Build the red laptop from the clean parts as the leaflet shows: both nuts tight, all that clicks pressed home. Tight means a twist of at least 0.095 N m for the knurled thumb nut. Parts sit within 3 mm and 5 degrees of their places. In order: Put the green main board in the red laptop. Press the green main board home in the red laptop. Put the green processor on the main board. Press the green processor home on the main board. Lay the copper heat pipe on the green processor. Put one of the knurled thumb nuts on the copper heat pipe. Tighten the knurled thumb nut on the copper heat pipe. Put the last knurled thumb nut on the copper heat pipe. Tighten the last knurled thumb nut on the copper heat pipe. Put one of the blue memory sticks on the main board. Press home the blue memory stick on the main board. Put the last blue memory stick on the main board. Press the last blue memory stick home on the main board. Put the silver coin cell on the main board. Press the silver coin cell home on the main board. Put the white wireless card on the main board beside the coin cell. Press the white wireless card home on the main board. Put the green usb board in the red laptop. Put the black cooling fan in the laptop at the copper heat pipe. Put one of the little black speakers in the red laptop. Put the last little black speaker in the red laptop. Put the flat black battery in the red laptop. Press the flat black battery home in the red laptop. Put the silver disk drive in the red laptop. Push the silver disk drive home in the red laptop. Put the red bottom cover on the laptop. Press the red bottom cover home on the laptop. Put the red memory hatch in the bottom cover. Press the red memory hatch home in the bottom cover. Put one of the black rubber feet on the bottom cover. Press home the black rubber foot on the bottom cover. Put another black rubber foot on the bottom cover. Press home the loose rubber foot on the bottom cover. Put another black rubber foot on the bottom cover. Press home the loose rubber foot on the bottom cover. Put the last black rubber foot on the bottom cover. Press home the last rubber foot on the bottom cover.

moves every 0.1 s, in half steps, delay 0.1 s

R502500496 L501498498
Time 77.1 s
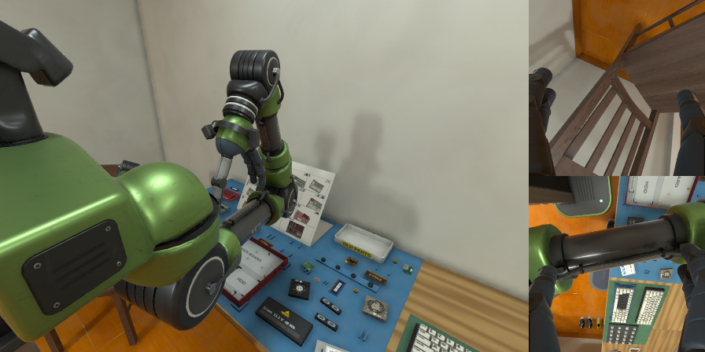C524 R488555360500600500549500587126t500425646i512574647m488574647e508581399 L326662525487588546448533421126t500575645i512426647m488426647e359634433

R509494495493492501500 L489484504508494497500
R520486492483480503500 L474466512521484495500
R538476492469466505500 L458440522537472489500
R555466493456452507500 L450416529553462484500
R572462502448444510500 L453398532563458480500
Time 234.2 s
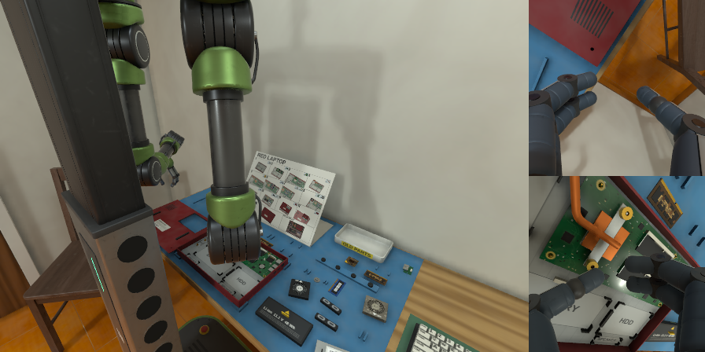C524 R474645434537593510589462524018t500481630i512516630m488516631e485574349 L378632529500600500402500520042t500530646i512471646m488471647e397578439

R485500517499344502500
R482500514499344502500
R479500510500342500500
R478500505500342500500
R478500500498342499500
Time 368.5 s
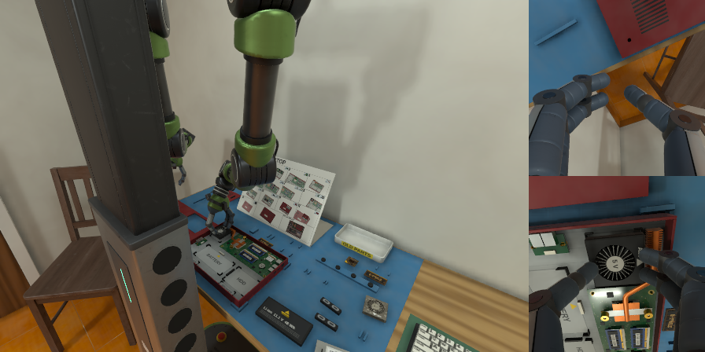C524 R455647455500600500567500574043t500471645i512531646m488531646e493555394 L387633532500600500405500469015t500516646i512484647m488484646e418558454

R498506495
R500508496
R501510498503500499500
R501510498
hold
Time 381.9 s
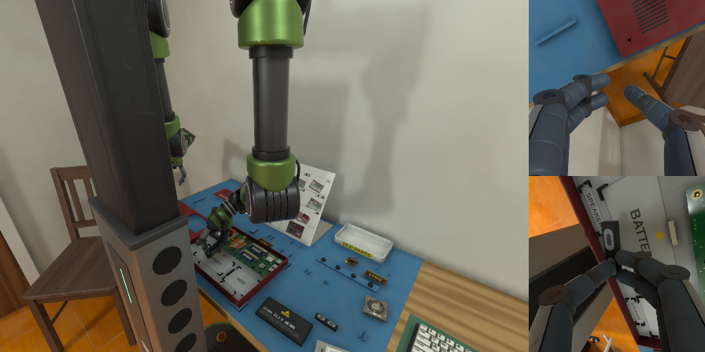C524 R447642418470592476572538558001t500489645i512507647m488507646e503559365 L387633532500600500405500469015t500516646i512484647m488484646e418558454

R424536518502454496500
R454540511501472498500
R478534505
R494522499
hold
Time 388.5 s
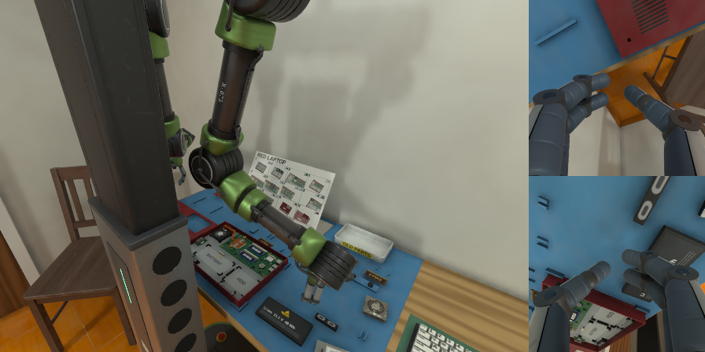C524 R534640371494598520470517406012t500485645i512514647m488514646e473551394 L387633532500600500405500469015t500516646i512484647m488484646e418558454

R546540443492570480500
R528552460495550487500
R513550478497528492500
R504534488
R501518494499504497500
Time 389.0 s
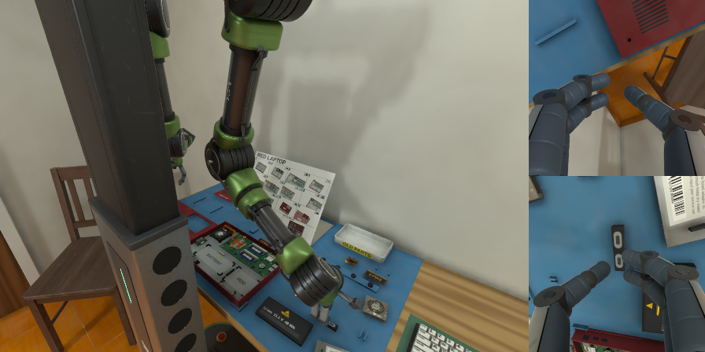C524 R541648361512598515439519423012t500485645i512514647m488514646e479551397 L387633532500600500405500469015t500516646i512484647m488484646e418558454

hold
hold
hold
R500510500502500501500
R502518501
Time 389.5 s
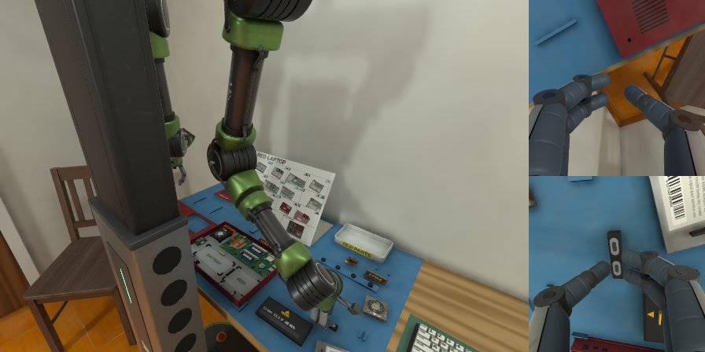C524 R541649361512598514439519423012t500485645i512514647m488514646e479551397 L387633532500600500405500469015t500516646i512484647m488484646e418558454

R502524501
R501522498
R501518498
R501514498
hold
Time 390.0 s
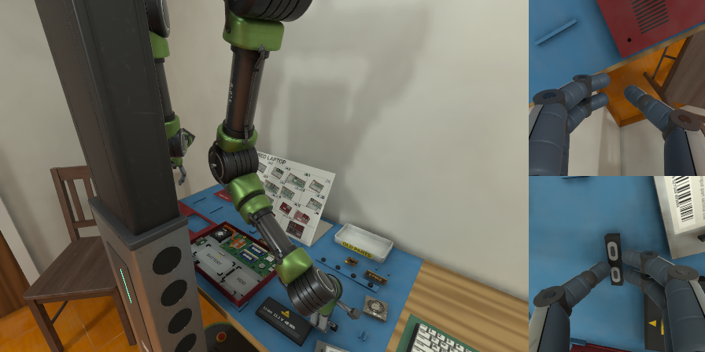C524 R542653362512598515439519423012t500485645i512514647m488514646e481552395 L387633532500600500405500469015t500516646i512484647m488484646e418558454

hold
hold
Rt500504500i500496500m500497500
Ri500495500m500496500
Rt500499500i500495500
Ri500499500m500496500
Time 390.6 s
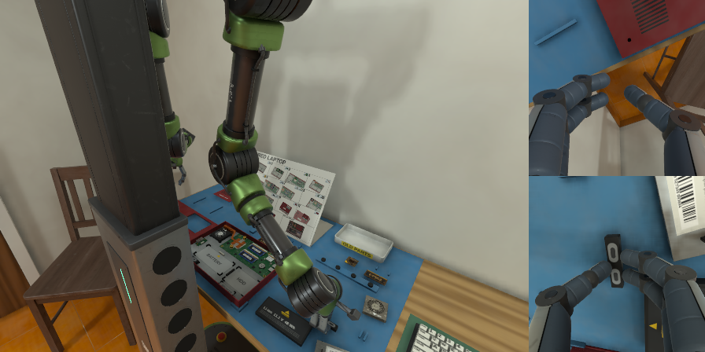C524 R542654362512598515439519423008t500486646i512511647m488511646e481552395 L387633532500600500405500469015t500516646i512484647m488484646e418558454

Rt500503499i500498499m500499500
Rt500508498i500496498m500498499
hold
Rm500498499
Ri500496499m500498499
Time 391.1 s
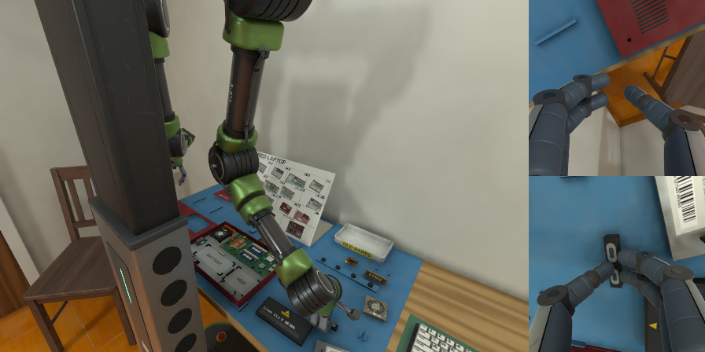C524 R542654362512598515439519423003t500490644i512509646m488510646e481552395 L387633532500600500405500469015t500516646i512484647m488484646e418558454

Rt500504499m500497499
Rt500505498i500495498m500496498
R499502497i500494498
Rt500506498
R499496497i500495498m500497499
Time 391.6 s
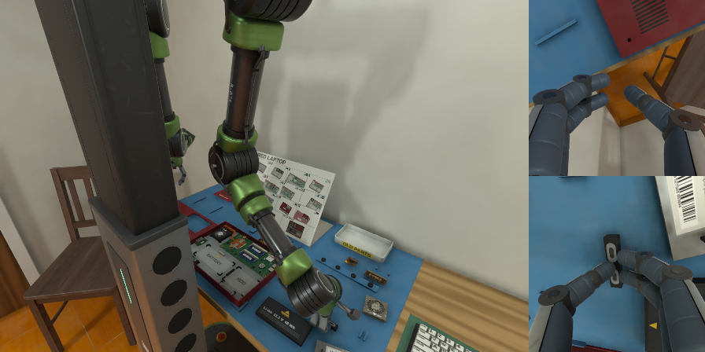C524 R542654362512598515439519423002t500489644i512509646m488509645e481552395 L387633532500600500405500469015t500516646i512484647m488484646e418558454

R499488497
R498476499500494500500
R492462503501482503500
R484460510501468503500
R473468518499452506500
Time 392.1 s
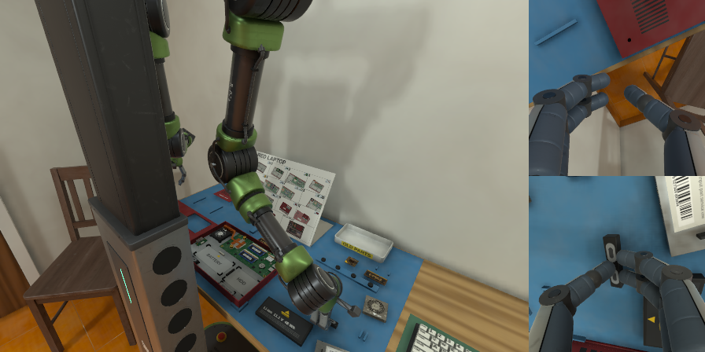C524 R541650362511598516443519420002t500490645i512508646m488509645e479552396 L387633532500600500405500469015t500516646i512484647m488484646e418558454

R467480526500440509500
R467490531499434511500
R471498532500434513500
R474502534499434515500
R476506535500434518500
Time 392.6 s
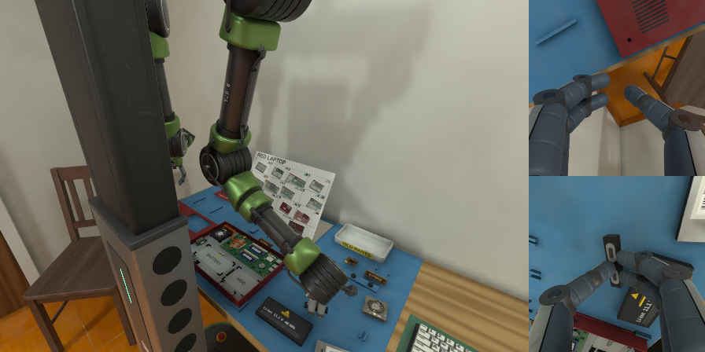C524 R534646368497599516479515403002t500490645i512508646m488509645e475552389 L387633532500600500405500469015t500516646i512484647m488484646e418558454

R479506539499434520500
R481506539498434521500
R482506540498434521500
R481506542499434520500
R481504544499434520500
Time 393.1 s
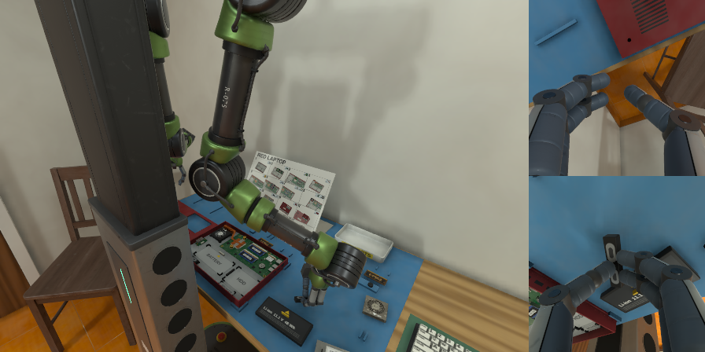C524 R529648377475597507528514405002t500490645i512508646m488509645e475555374 L387633532500600500405500469015t500516646i512484647m488484646e418558455

R475500546499434520500
R473498547497434519500
R465494548497434514500
R459492547497434510500t500507497m500498500
R450486542501432507500
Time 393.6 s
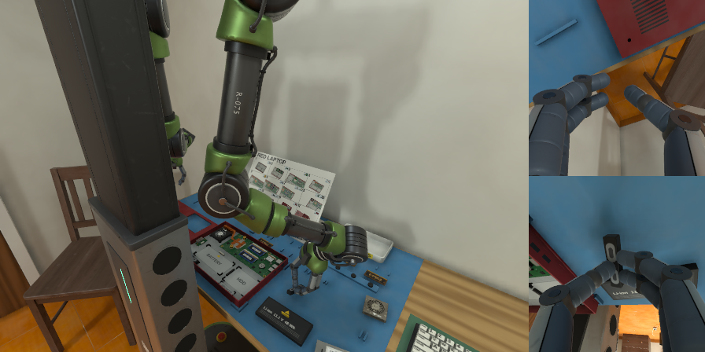C524 R524647386465593492563517424002t500490645i512508646m488509645e481556363 L387633532500600500405500469015t500516646i512484647m488484646e418558454

R443484539503432504500
R432478529506432501500
R422476517512434499500
R415476505516436499500
R415482496521436502500
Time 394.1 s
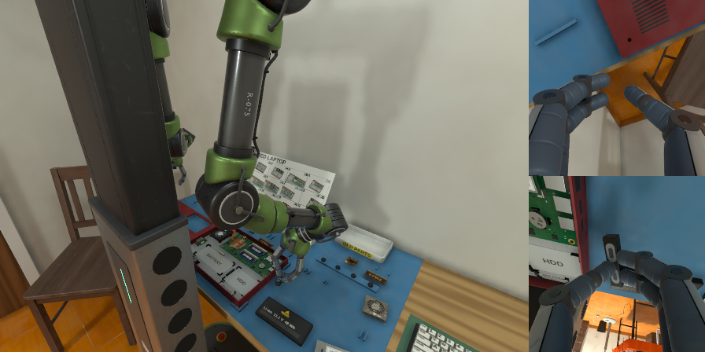C524 R511644392471593479591519463002t500490645i512508646m488509646e481555351 L387633532500600500405500469015t500516646i512484647m488484646e418558454

R414488489522436504500
R417496483522436509500
R421502483521436512500
R426508483517436515500
R429510485514436518500
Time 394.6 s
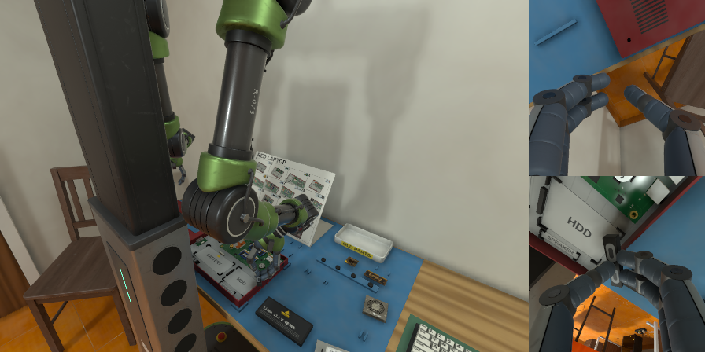C524 R494642390477595481596525510002t500490645i512508646m488509646e485552338 L387633532500600500405500469015t500516646i512484647m488484646e418558455

R433512487513434520500
R435512492511434519500
R435512497508434520500
R437512502505440516500
R438512507502446514500
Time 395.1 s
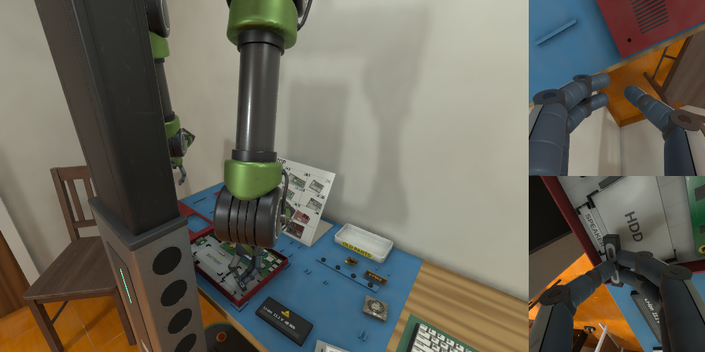C524 R479645389475594476575534557002t500490645i512508646m488509646e499554338 L387633532500600500405500469015t500516646i512484647m488484646e418558454

R448516510502460510500
R462518508
R480518504500490504500
R490512502
hold
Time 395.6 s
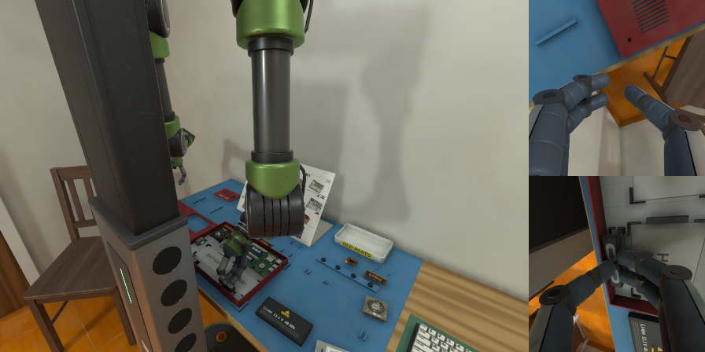C524 R472648390475593472562537569002t500490645i512508646m488509646e504556346 L387633532500600500405500469015t500516646i512484647m488484646e418558454

hold
hold
R501502498496502496500
R501504498493504492500
R499508497
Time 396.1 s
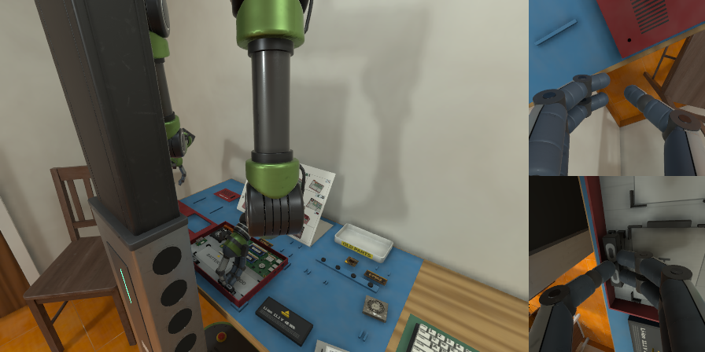C524 R472649390477593470563538568002t500490645i512508646m488509646e504557347 L387633532500600500405500469015t500516646i512484647m488484646e418558454

R499508497496502494500t500508496i500497499
R499508497
R501506498
R501504498500500500500
hold
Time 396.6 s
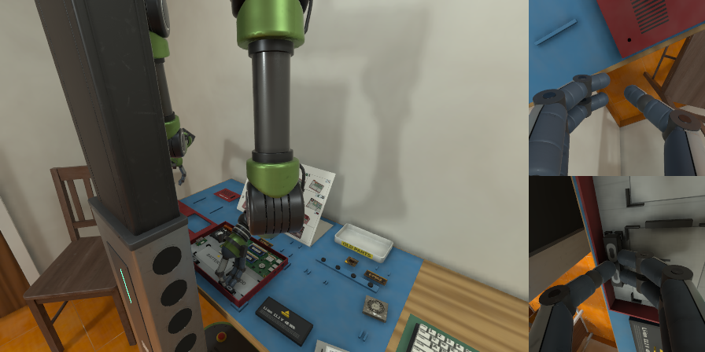C524 R472650390479593469564537567002t500490644i512509646m488510646e505557348 L387633532500600500405500469015t500516646i512484647m488484646e418558454

hold
hold
R500498500t500503498i500498499m500498499
R502496501t500501500i500499500m500499500
Rt500499500i500502500m500502500
R503496499t500497500i500503500m500503500
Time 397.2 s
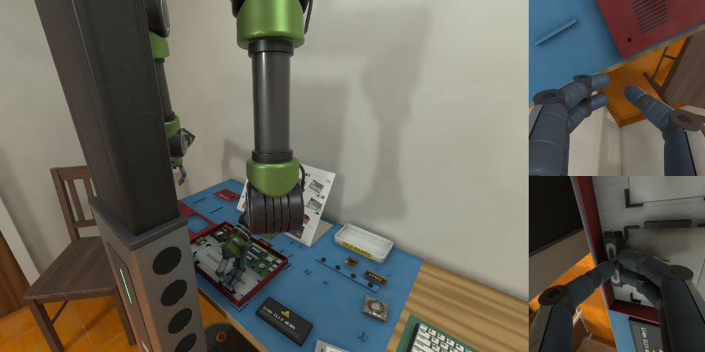C524 R472650391478593469564537567003t500489645i512510646m488510646e504557348 L387633532500600500405500469015t500516646i512484647m488484646e418558454

R501494498m500503500
R501488498i500503500m500503500
R499478497t500498501
R499472497
R499476497
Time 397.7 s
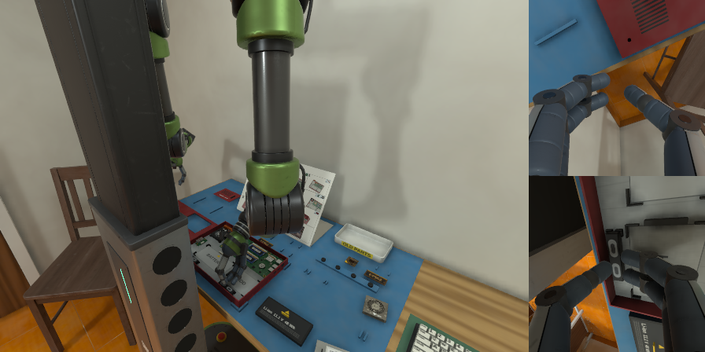C524 R472646391478593469564537567011t500486645i512513646m488514646e505557347 L387633532500600500405500469015t500516646i512484647m488484646e418558454

Rt500499500
hold
hold
hold
R501492498
R501482498
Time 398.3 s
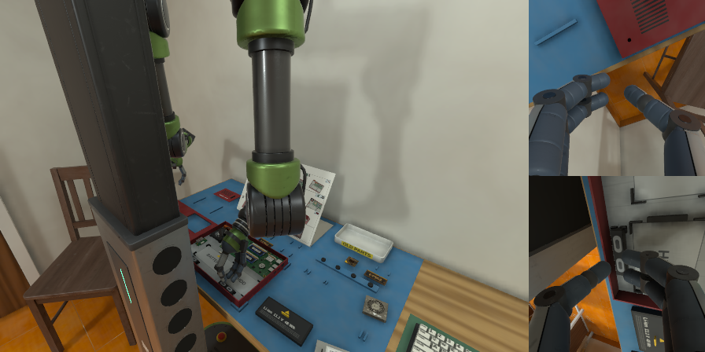C524 R472645391478593469564537567011t500485645i512513646m488514646e505556346 L387633532500600500405500469015t500516646i512484647m488484646e418558454

R501478498
R499480497
R499486497
hold
hold
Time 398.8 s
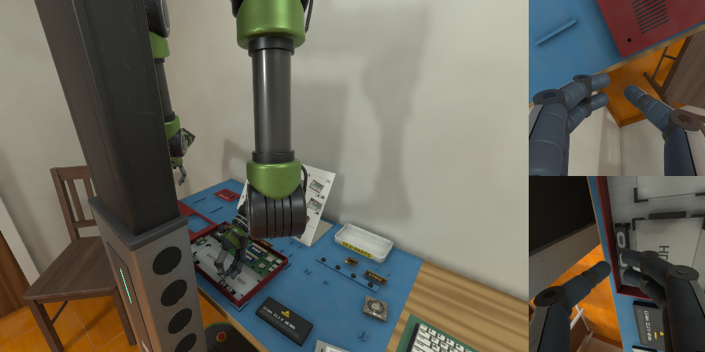C524 R472642391478593469564537567011t500485645i512513646m488514646e505556344 L387633532500600500405500469015t500516646i512484647m488484646e418558454

hold
hold
B497503500
B488509500
R498500499 B476518500
B465527499
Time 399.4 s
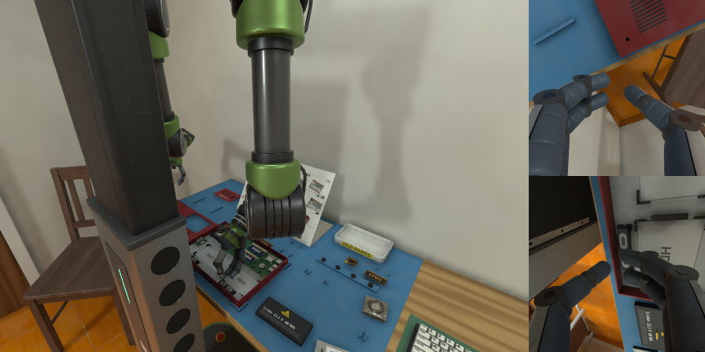C524 R467642390478592469564538567011t500485645i512513646m488514646e499556343 L383632531499600500405499469015t500516646i512484647m488484646e412558453

B458533499
B456534499
B459531500
B466525500
B478517500
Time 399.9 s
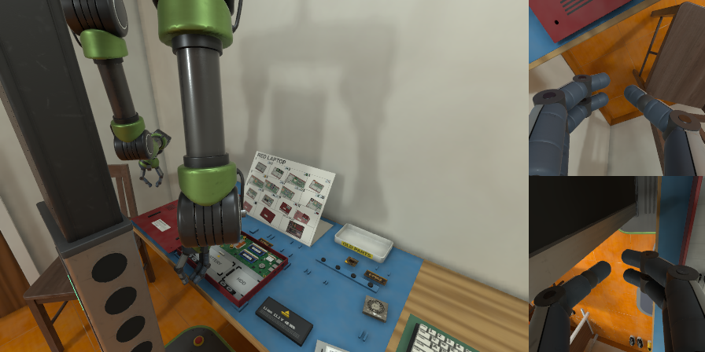C524 R439641385479593469565537567011t500485645i512513646m488514646e471556338 L355633526500600500405501469015t500516646i512484647m488484646e385558448

B491507500
hold
hold
hold
hold
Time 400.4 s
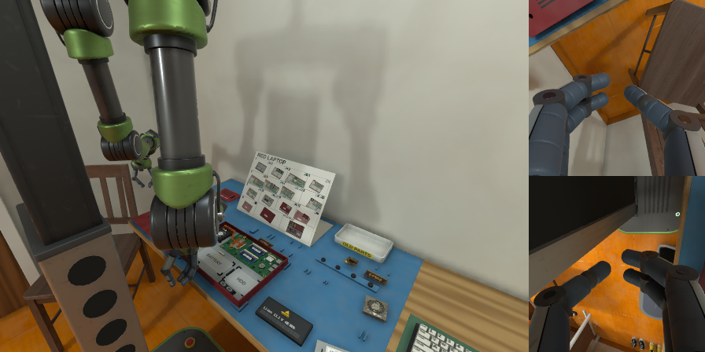C524 R437642384478593469564538567011t500485645i512513646m488514646e469556337 L353632526499600500405499469015t500516646i512484647m488484646e382558448

hold
hold
hold
hold
hold
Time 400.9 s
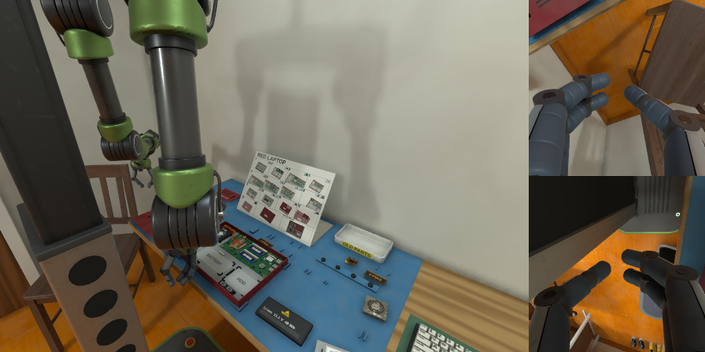C524 R435642384479593469564537567011t500485645i512513646m488514646e469556337 L351633526500600500405500469015t500516646i512484647m488484646e382558448

hold
hold
hold
R520500492504508497500t500496500i500504500m500504500
R546502485505518494500t500488500i500513500m500512500
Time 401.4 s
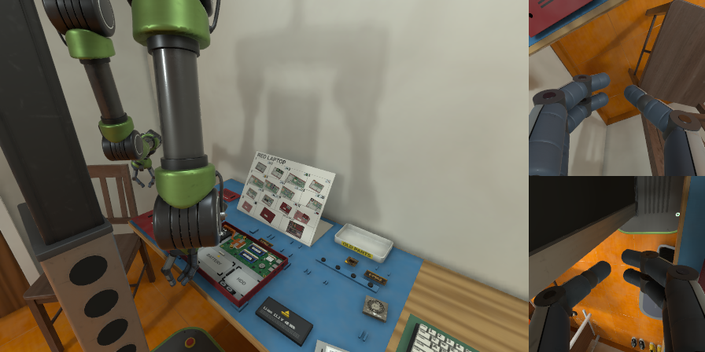C524 R436642384478593469564537567012t500485645i512514646m488514646e468556337 L352633526500600500405500469015t500516646i512484647m488484646e382558448

R574504476512536488500t500480500i500520500m500520500
R591506469518552482500t500481500i500519500m500519500
R591504469521564479500i500513500m500513500
R585502473520568478500
R588502474519552476500
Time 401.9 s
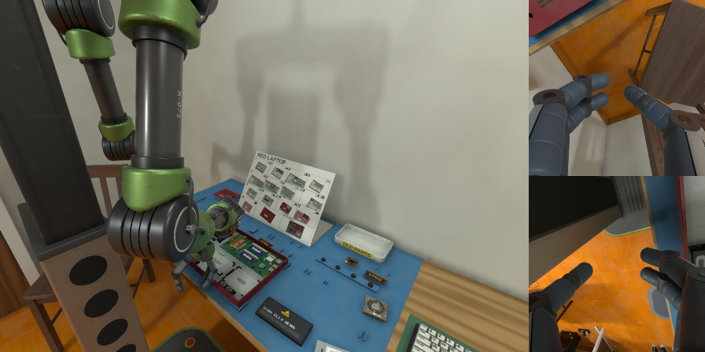C524 R453643380480597488587523543056t500463645i512536646m488536647e451550325 L352632526500600500405500469015t500516646i512484647m488484646e382558448

R606502474516524472500
R622502473513488469500
R630504472507458468500
R627506473503436472500
R616508477496422480500
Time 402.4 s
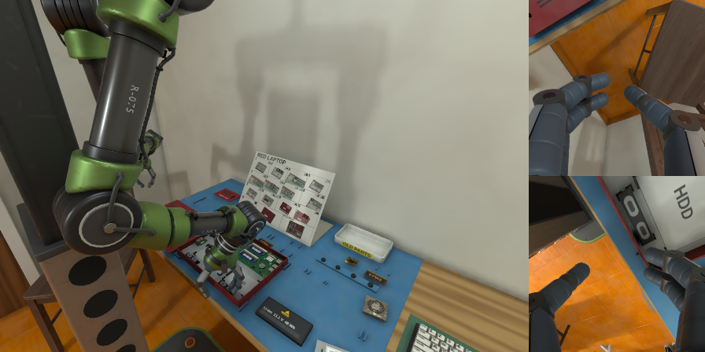C524 R474643376497600497589504545057t500462645i512537646m488536646e436550333 L351633526500600500405500469015t500516646i512484647m488484646e382558448

R605510481492416489500
R595512484487412498500
R596510483488430505500
R605502476494460513500
R612498464503492513500
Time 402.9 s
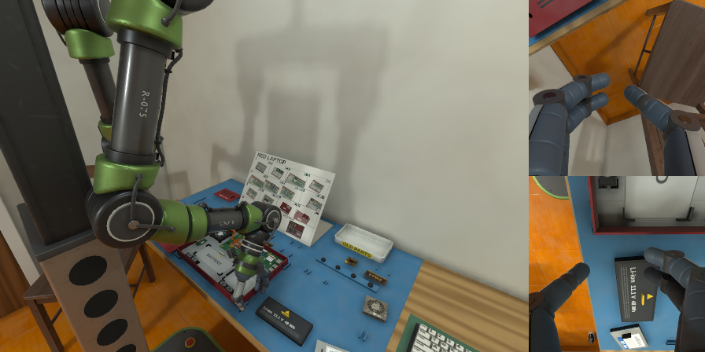C524 R495646372503600494554504584057t500462645i512537646m488536646e443554343 L352633526500600500405500469015t500516646i512484647m488484646e382558448

R608500453511516505500
R586510453513522500500
R553520466511518496500
R527522482
R508516493
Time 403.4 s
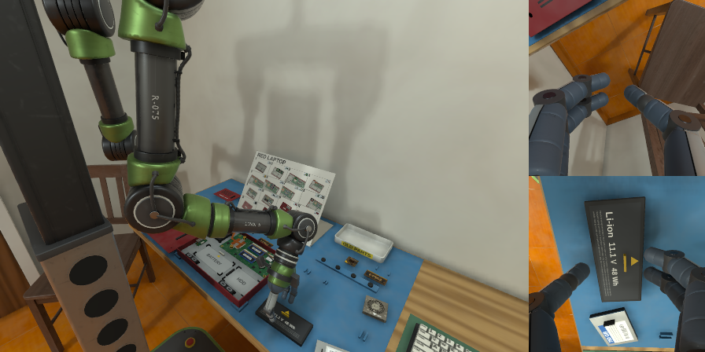C524 R512647365499600500560500580057t500462645i512537646m488536646e448557355 L352633526500600500405500469015t500516646i512484647m488484646e382558448

hold
hold
hold
R503506499498500499500
R504512500
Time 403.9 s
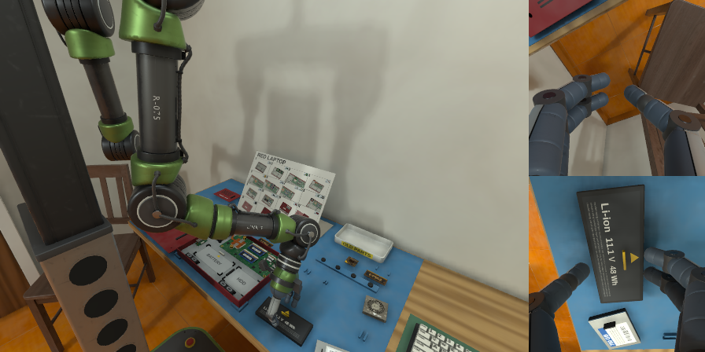C524 R513649365500600500560500580057t500462645i512537646m488536646e449557355 L352633526500600500405500469015t500516646i512484647m488484646e382558448

R504518500
R503520499
R500518500
R500514500
hold
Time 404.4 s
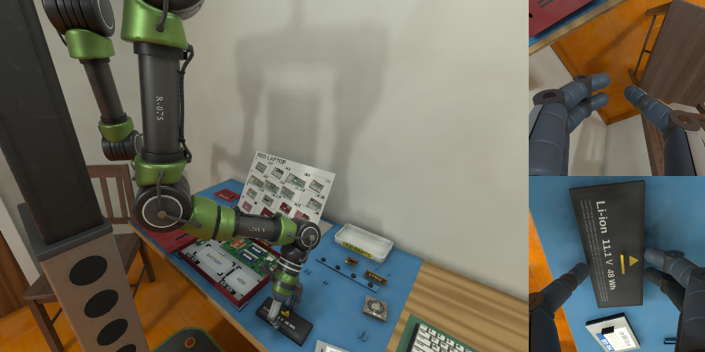C524 R514653365500600500560500580057t500462645i512537646m488536646e451558356 L352633526500600500405500469015t500516646i512484647m488484646e382558448

R499504497
R499502497
Rt500504500i500496500m500496500
Rt500505500i500495500m500495500
Ri500495500m500495500
Rt500505500i500501500m500501500
Ri500501500m500501500
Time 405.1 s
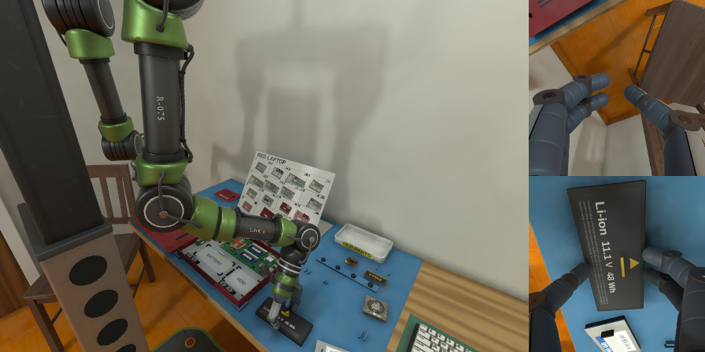C524 R514653365500600499560500580053t500465645i512535647m488535647e451558356 L352633526500600500405500469015t500516646i512484647m488484646e382558448

Rt500505500
Rt500505500
Rt500505500
Rt500505500
Rt500505500
Rt500505500
Rt500501500
Rt500506498i500495499m500495499
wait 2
Rt500507499i500495500m500495500
Rt500508499
R500502500500500500500t500509499i500495500m500495500
Rt500510498i500494499m500494499
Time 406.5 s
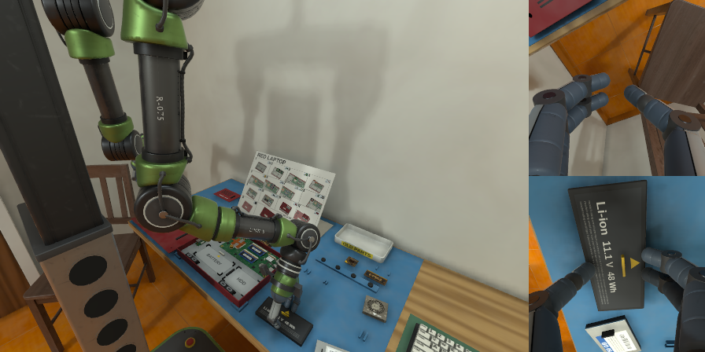C524 R514653365501600500560500580047t500468645i512532646m488532646e451558356 L352633526500600500405500469015t500516646i512484647m488484646e382558448

Rt500511498i500494499m500494499
Rt500512497i500493499m500494499
R501498498
R501488498t500514497i500493499m500492499
R500468504
R498444513502498501500t500515496i500490498m500490498
R485436535504496500500
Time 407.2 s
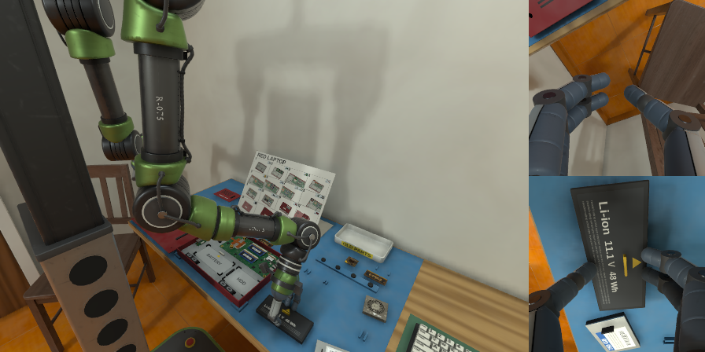C524 R514649366500600500560500580046t500470645i512534646m488534647e449557355 L352633526500600500405500469015t500516646i512484647m488484646e382558448

R467444562507492499500t500516496i500488498m500488498
R448464583511492496500
R432480593512494495500t500517495i500487497m500487497
R419488592512498495500t500518494i500486497m500486497
R410490587512502495500
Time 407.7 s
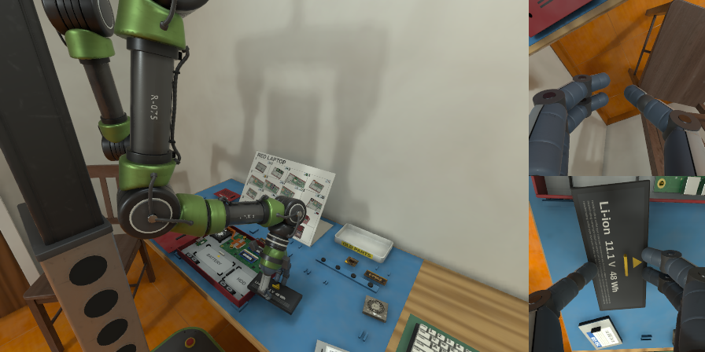C524 R502641383504600506557493582046t500471645i512534647m488534647e445556346 L352633526500600500405500469015t500516646i512484647m488484646e382558448

R404492582509506495500t500519494i500484497m500484497
R398492577506508496500t500520493i500484496m500483496
R395494573503510499500
R393494572499510502500
R393496572496512504500
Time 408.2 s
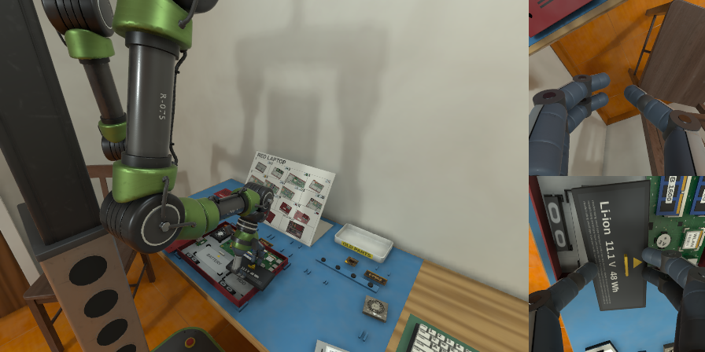C524 R482640400507599508561490579046t500471645i512534647m488534647e452555336 L352633526500600500405500469015t500516646i512484647m488484646e382558448

R394498575494510508500
R396500576491510509500
R398500579490508511500
R406508578491506509500
R415520572494504508500
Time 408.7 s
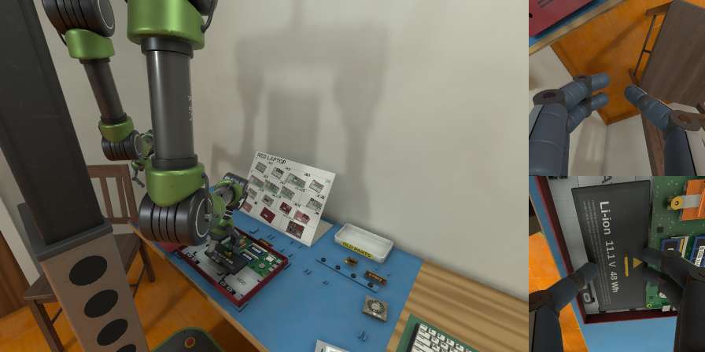C524 R463641414502600501565497576046t500471645i512534647m488534647e464558345 L352633526500600500405500469015t500516646i512484647m488484646e382558448

R435530555
R460532532498502504500
R482526514
hold
hold
